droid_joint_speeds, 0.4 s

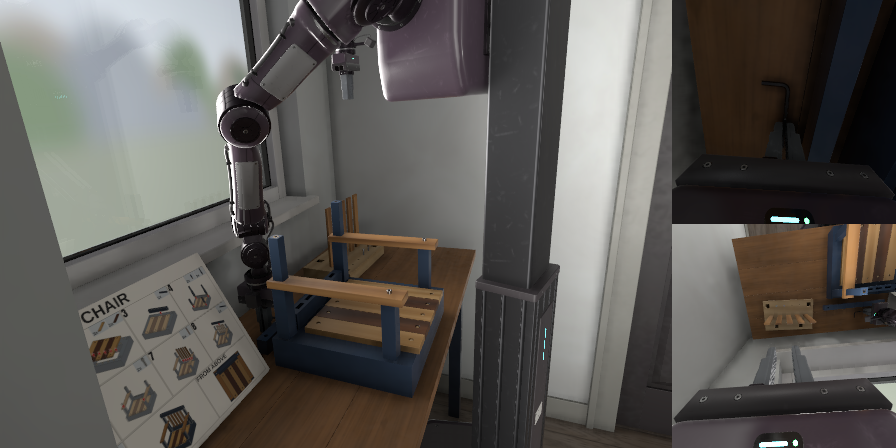R joints 135 38 -129 98 -77 32 125, 504 -239 576, 0 0 -100, -28 96 0, 22. L joints 51 23 -122 48 -32 0 -125, 420 249 16, -1 0 -100, -94 -33 1, 4. Torso joints 947. Base. Camera -339 777 546, 65 -70 -29, -75 -66 -7

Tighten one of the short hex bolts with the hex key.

[0.06, -0.05, 0.07, 0.24, 0.05, -0.14, -0.23, 0.80, 0.43, 0.47, 0.05, 0.92, -0.26, -0.31, 0.14, 1.00, 0.000, 0.000, 0.000, 0.000]
